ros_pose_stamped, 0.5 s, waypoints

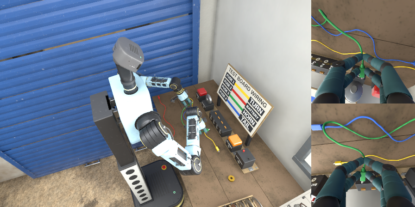R 416 -58 891, 31 -4 -95, 19 98 2, 0, tips 19 -3 131, 19 7 130, -19 11 131, -19 -11 130. L 434 198 897, 32 -18 -93, -3 98 -20, 0, tips 19 6 131, 19 -7 132, -19 -13 130, -19 9 130. Base. Camera 11 -684 1922, 15 69 -71, 93 -34 -14
right_pose: {position: {x: 0.4158, y: -0.0578, z: 0.8911}, orientation: {x: 0.094, y: 0.983, z: -0.004, w: 0.157}}
right_gripper: {position: 0.0000}
right_thumb: {thumb_x: 0.0186, thumb_y: -0.0032, thumb_z: 0.1305}
right_index: {index_x: 0.0186, index_y: 0.0070, index_z: 0.1301}
right_middle: {middle_x: -0.0186, middle_y: 0.0112, middle_z: 0.1307}
right_ring: {ring_x: -0.0186, ring_y: -0.0112, ring_z: 0.1304}
left_pose: {position: {x: 0.4342, y: 0.1982, z: 0.8969}, orientation: {x: -0.032, y: 0.982, z: -0.098, w: 0.160}}
left_gripper: {position: 0.0000}
left_thumb: {thumb_x: 0.0189, thumb_y: 0.0055, thumb_z: 0.1312}
left_index: {index_x: 0.0186, index_y: -0.0068, index_z: 0.1315}
left_middle: {middle_x: -0.0186, middle_y: -0.0131, middle_z: 0.1303}
left_ring: {ring_x: -0.0186, ring_y: 0.0093, ring_z: 0.1305}
base: {forward: 0.0000, left: 0.0000, turn_left: 0.000}

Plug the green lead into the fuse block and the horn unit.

right_pose: {position: {x: 0.4670, y: -0.0339, z: 0.8451}, orientation: {x: 0.045, y: 0.999, z: 0.001, w: 0.015}}
right_thumb: {thumb_x: 0.0184, thumb_y: 0.0207, thumb_z: 0.1145}
right_index: {index_x: 0.0186, index_y: -0.0271, index_z: 0.1043}
right_middle: {middle_x: -0.0186, middle_y: -0.0247, middle_z: 0.1059}
right_ring: {ring_x: -0.0186, ring_y: 0.0237, ring_z: 0.1067}
left_pose: {position: {x: 0.4857, y: 0.1806, z: 0.8455}, orientation: {x: 0.048, y: 0.995, z: -0.086, w: 0.008}}
left_thumb: {thumb_x: 0.0187, thumb_y: -0.0207, thumb_z: 0.1144}
left_index: {index_x: 0.0186, index_y: 0.0309, index_z: 0.1022}
left_middle: {middle_x: -0.0186, middle_y: 0.0218, middle_z: 0.1066}
left_ring: {ring_x: -0.0186, ring_y: -0.0261, ring_z: 0.1051}
